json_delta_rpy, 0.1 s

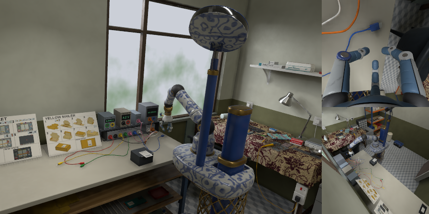R 614 -161 84, 6 -11 -99, -46 -89 7, 34, tips 0 -24 147, 22 13 147, -22 12 146. Base. Camera -876 1141 818, 75 -61 -26, -61 -79 9

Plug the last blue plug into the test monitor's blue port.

{"arm": {"position": {"x": 11.2, "y": -0.6, "z": -3.9}, "rotation": {"roll": 0.6, "pitch": 0.4, "yaw": -3.3}}}
